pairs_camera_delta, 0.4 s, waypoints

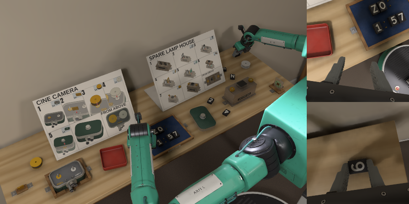R 508 -294 2030, -17 41 90, 86 -38 33, 36. L -41 192 1401, 4 38 92, 100 2 -5, 52. Base. Camera 1298, -2 -69 -73

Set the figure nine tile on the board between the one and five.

R: position x=-2 y=-14 z=-17 rotation rx=+0.3 ry=-1.2 rz=-0.9 grip=-6 | L: position x=+0 y=+0 z=+0 | base forward=+0 left=+0 turn_left=+0.0
